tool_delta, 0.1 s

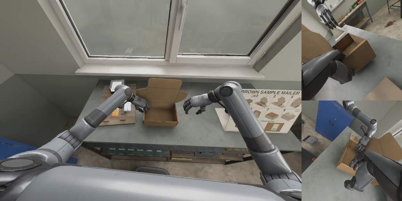R 250 516 317, 1 100 0, -98 1 19, 44, tips 17 17 123, 26 77 125, 6 77 125, -15 77 121. L -63 628 391, 4 100 0, -100 4 9, 3, tips 20 -50 118, 26 -70 125, 6 -69 124, -14 -67 121. Base. Head 5 52. Camera 1545, 0 79 62, 100 0 0

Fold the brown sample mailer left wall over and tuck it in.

R500500500500500500501t500500500i500500500m500500500r500500500 L500499509496501500497t504478485i499514497m500504498r500504499 B500500500
